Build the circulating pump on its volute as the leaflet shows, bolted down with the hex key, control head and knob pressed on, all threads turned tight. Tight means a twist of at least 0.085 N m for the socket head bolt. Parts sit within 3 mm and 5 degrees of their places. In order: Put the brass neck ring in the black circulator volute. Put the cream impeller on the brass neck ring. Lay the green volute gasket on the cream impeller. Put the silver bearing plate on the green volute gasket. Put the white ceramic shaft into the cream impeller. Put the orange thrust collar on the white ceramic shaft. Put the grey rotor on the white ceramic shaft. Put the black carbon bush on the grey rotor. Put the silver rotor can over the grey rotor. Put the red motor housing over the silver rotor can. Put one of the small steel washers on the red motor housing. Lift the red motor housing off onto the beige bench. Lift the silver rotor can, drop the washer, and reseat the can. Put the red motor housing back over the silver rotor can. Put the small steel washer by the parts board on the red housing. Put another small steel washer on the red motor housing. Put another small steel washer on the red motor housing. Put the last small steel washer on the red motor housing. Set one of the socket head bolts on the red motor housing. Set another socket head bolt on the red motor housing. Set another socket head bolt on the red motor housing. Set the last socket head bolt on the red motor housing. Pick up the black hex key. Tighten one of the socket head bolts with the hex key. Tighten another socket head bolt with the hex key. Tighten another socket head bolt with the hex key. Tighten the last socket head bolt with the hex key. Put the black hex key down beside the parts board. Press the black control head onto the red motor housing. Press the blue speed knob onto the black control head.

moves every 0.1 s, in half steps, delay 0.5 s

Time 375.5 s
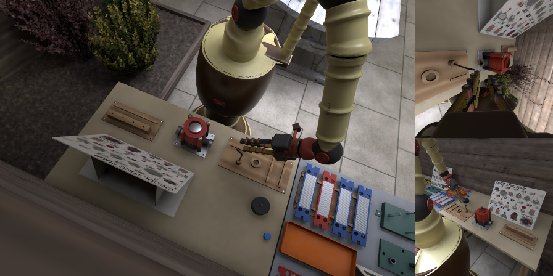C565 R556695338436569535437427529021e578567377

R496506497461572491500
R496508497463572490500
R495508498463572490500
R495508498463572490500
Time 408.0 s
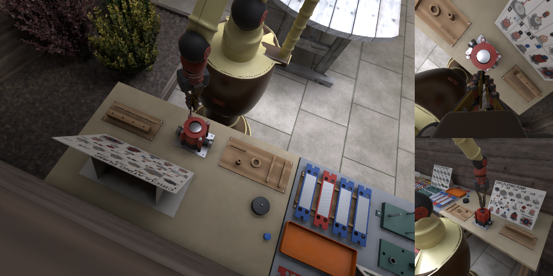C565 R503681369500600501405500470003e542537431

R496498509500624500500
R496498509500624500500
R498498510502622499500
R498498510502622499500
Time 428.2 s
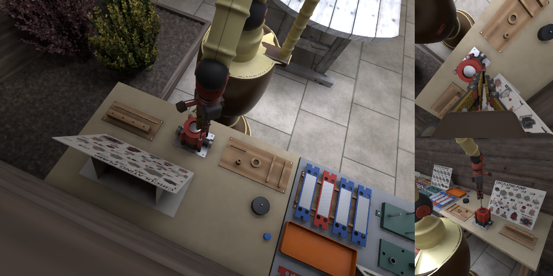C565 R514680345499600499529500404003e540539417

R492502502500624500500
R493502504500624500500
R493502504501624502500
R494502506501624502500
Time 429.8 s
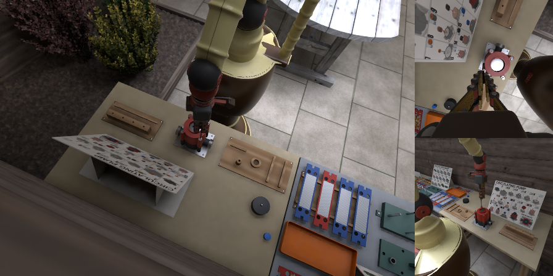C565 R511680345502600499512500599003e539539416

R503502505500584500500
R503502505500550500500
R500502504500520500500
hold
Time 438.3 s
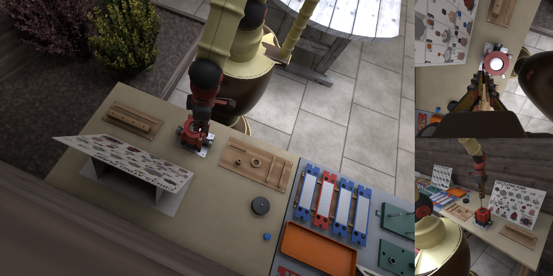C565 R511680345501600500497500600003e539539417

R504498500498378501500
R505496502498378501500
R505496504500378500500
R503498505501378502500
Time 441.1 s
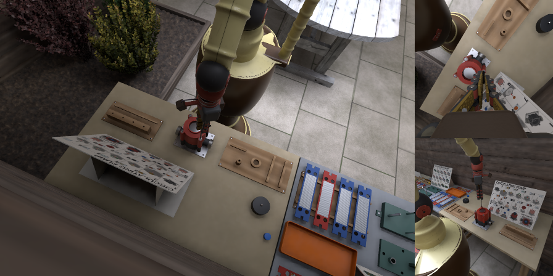C565 R514681345499600500517500401003e540539417

R492498502500624500500
R492498502500624500500
R493498504500622500500
R494498506501622502500
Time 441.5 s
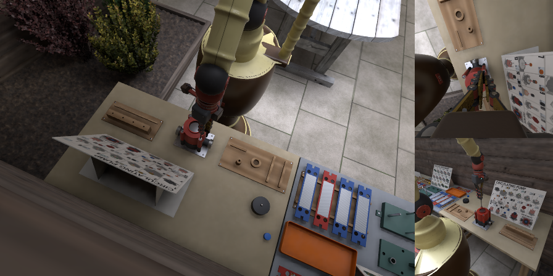C565 R514681344500600501434500425003e540539415

R494498506500624500500
R493498508500624500500
R496498509500622500500
R496498509500622500500
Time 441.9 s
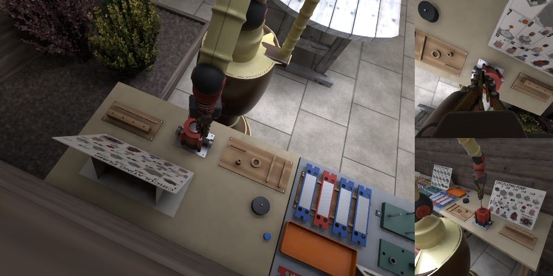C565 R513681344501600501400501504003e539540415

R498498510501624502500
R498498510502624499500
R500498509502622499500
R502498508502622499500
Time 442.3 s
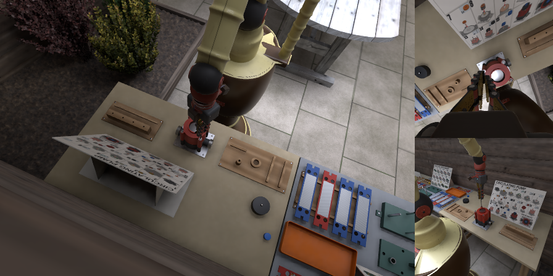C565 R512681344502600500440501580003e539540415

R504498507501624502500
R504498507501620502500
R503498505502604499500
R502498504501584497500
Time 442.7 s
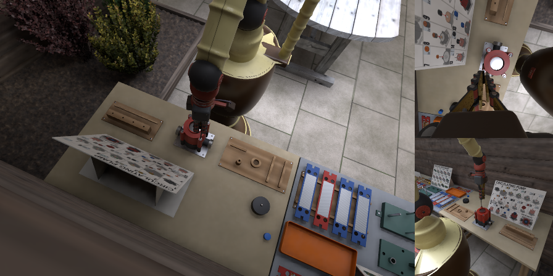C565 R511681345502600499524500597004e539539416

R502498504502550499500
hold
R500498504500502500500
hold
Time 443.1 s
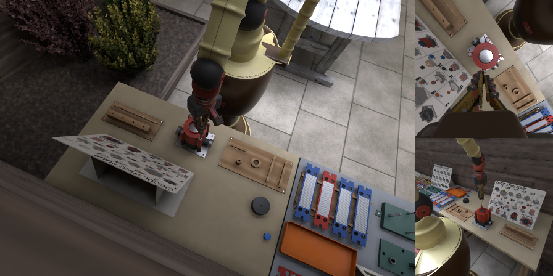C565 R512681346500600498590500543003e540539418

hold
R499492503500494500500
R499486503502484499500
R496486502502460499500
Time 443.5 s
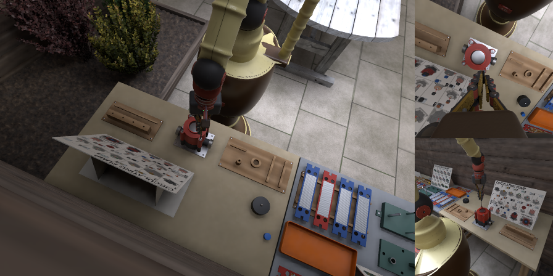C565 R513681346500600499600500505003e540539418

R495492503500434500500
R494498501498408501500
R495498498498390501500
R495496498501380502500
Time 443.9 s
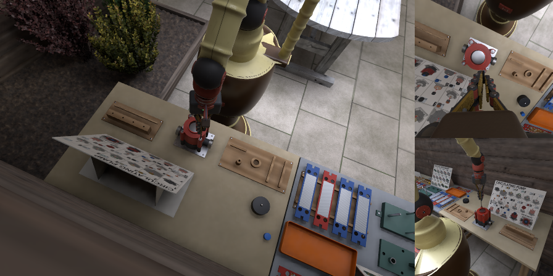C565 R513681346500600498600500507003e540539418

R495496498501378502500
R496496497500378500500
R498498496500378500500
R498498496500378500500
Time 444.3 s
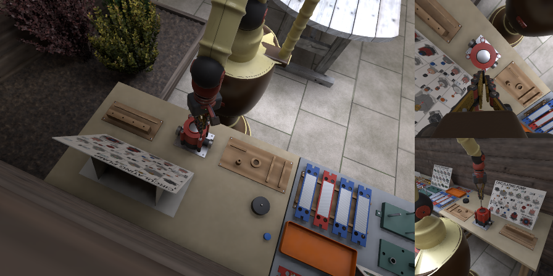C565 R512680346501600499587500549003e540538418

R499498498500378500500
R501496497500378500500
R504496498498378501500
R504496498498378501500
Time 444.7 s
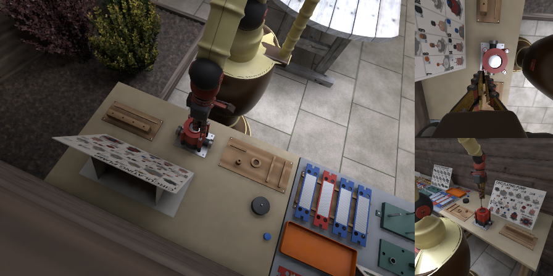C565 R511680345501600500519500598003e539539417

R504498500500380500500
R505498502501380502500
R505498502501378502500
R505496504500378500500
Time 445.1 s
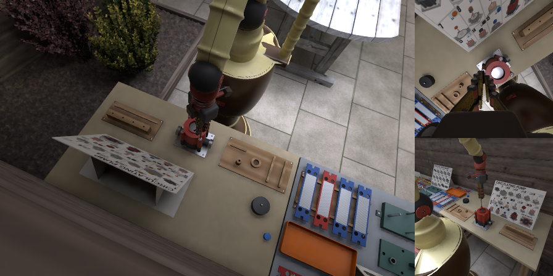C565 R511680344501600501436500577003e539539416

R503496505500378500500
R501496506500378500500
R502498508500378500500
R502498508500378500500
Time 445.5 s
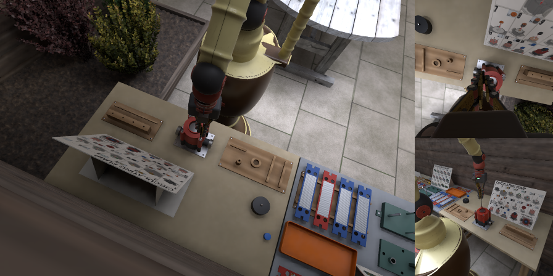C565 R513680344500600501400500501003e539539415

R502498508500378500500
R500496509500378500500
R497496508498380501500
R497496508498396501500
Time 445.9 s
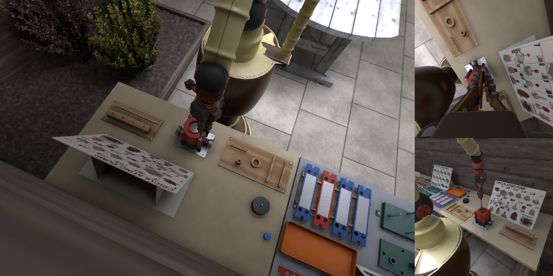C565 R513680344499600501436500423003e540539416

R497498506500418500500
R497502504500452500500
R499508503
hold
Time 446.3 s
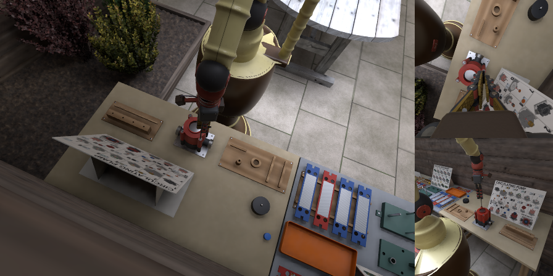C565 R514680345499600500518500402003e541539417

R499502503
R499498503500500500500
hold
R499498503500506500500
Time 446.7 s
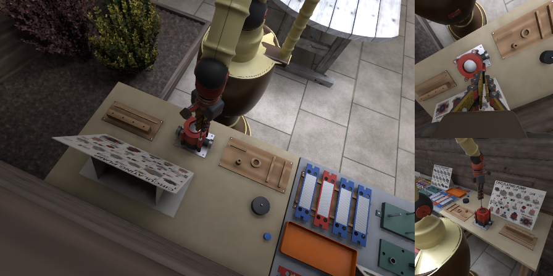C565 R514680346499600499570500429003e540539418

R498498501500532500500
R500498500500562500500
R501498497500592500500
R501498497500612500500
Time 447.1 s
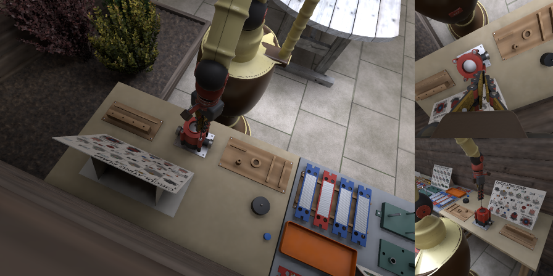C565 R514681346499600499571500430003e540539417

R498498496497620499500
R496498497497622499500
R496498497497624499500
R494498497500624500500
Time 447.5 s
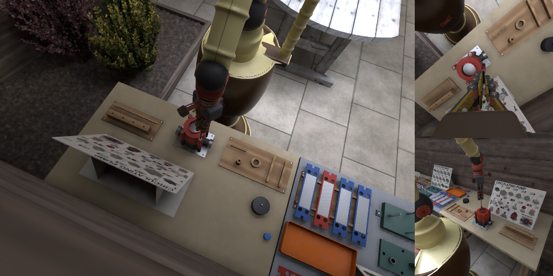C565 R514681346499600500546500411003e540539417

R495498498500622500500
R493498499500622500500
R492498502498624501500
R492498502498624501500
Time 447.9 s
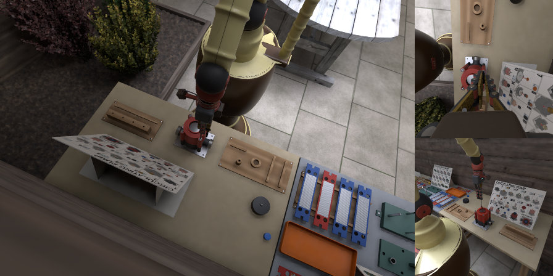C565 R514681344499600500463500407003e540539416

R493498504498624501500
R493498504500622500500
R494498506500622500500
R495498507500622500500
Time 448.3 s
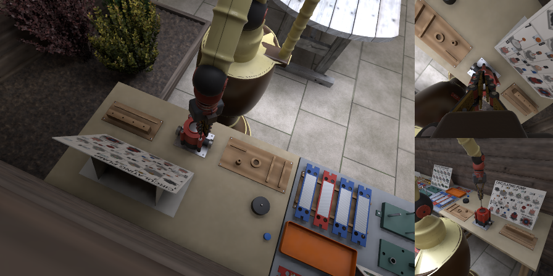C565 R513681344500600501404501470003e539540414

R496498509498624501500
R496498509500624500500
R497498508500624500500
R499498507500622500500
